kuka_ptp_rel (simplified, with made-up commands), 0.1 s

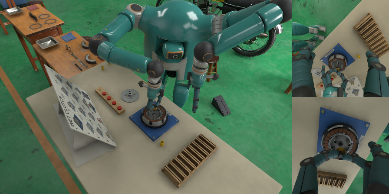R joints 98 34 -73 95 90 -89 -87, 440 6 104, -2 1 -100, -98 21 2, 39, tips 0 -13 130, 12 77 145, -12 10 131. L joints 144 65 -124 116 -59 64 73, 410 174 204, -1 1 -100, 97 25 0, 126, tips 0 76 145, 12 -74 146, -12 -74 147. Torso joints 460. Base. Camera 1066 162 848, -66 -21 -72, -31 95 1

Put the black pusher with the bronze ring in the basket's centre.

R: PTP_REL {A1 -0.89, A2 -0.30, A3 -0.69, A4 -0.20, A5 -0.91, A6 0.87, A7 -0.10}
R: GRIP(23.8)
L: PTP_REL {A1 -0.10, A2 -0.09, A3 0.00, A4 -0.03, A5 0.00, A6 -0.05, A7 0.01}
